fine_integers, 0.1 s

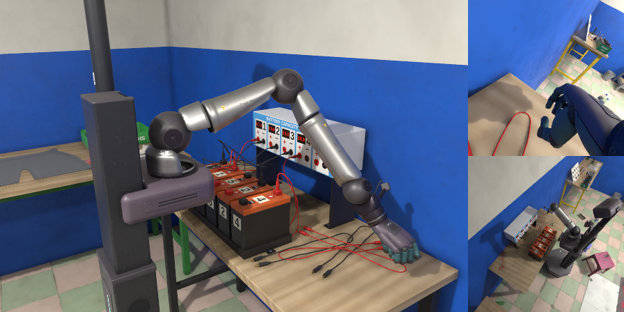R 564 -387 876, 24 4 -97, 16 -99 0, 8, tips 17 30 106, 18 63 108, 6 43 74, -10 40 66, -21 40 59. Base. Camera -309 -933 1502, 49 81 -32, 85 -53 -2
56376,-38745,87613,-30866,-2471,-3758,815,1707,3026,10630,1798,6335,10790,633,4348,7413,-976,4045,6632,-2101,3951,5932,0,0,0

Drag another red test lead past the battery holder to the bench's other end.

57299,-38605,86738,-30868,-2486,-3746,1188,1707,2626,10630,1698,6735,10790,629,4289,7350,-978,4045,6632,-2076,3953,5945,3,9,0
